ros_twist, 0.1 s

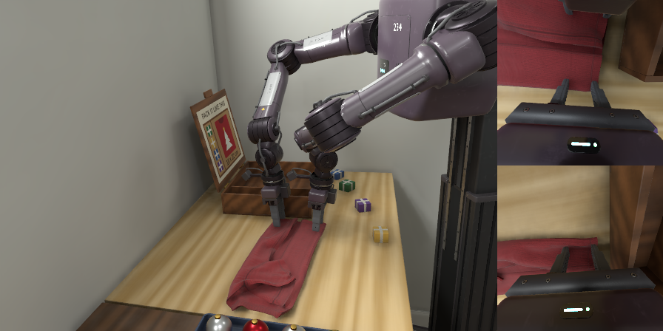R 399 -176 26, -8 4 -100, -44 -90 0, 42. L 291 -121 26, 8 -3 -100, -44 -90 -1, 42. Base. Camera 546 934 604, -6 -94 -33, -99 9 -8

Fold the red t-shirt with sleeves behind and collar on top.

right_twist: {linear: {x: 0.005, y: -0.002, z: -0.030}, angular: {x: 0.00, y: 0.00, z: 0.00}}
right_gripper: {position: 0.042}
left_twist: {linear: {x: 0.004, y: -0.008, z: -0.046}, angular: {x: 0.00, y: 0.00, z: 0.00}}
left_gripper: {position: 0.042}
cmd_vel: {linear: {x: 0.000, y: 0.000}, angular: {z: 0.00}}
